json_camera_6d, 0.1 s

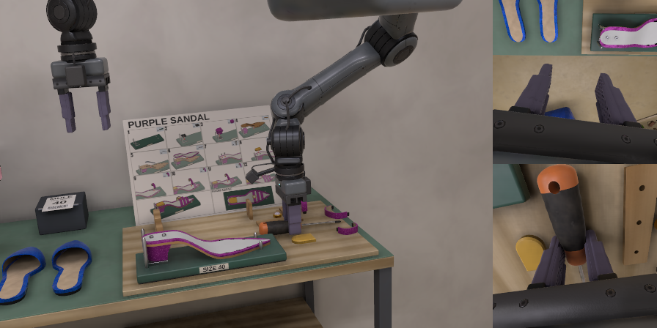R 109 148 1284, 7 96 25, -21 -23 95, 28. L -303 -77 1037, 7 96 26, 100 -7 2, 56. Base. Camera 504, -7 -96 -25
{"right": {"position": [0.109, 0.148, 1.284], "rotation": [-0.974, 0.123, -0.189, -0.214, -0.234, 0.949], "gripper": 0.028}, "left": {"position": [-0.303, -0.077, 1.037], "rotation": [-0.042, -0.260, 0.965, 0.997, -0.075, 0.023], "gripper": 0.056}, "base": [0.000, 0.000, 0.000]}

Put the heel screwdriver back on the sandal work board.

{"right": {"position": [0.109, 0.148, 1.284], "rotation": [-0.974, 0.122, -0.189, -0.213, -0.233, 0.949], "gripper": 0.046}, "left": {"position": [-0.303, -0.077, 1.037], "rotation": [-0.040, -0.260, 0.965, 0.997, -0.075, 0.021], "gripper": 0.056}, "base": [0.000, 0.000, 0.000]}
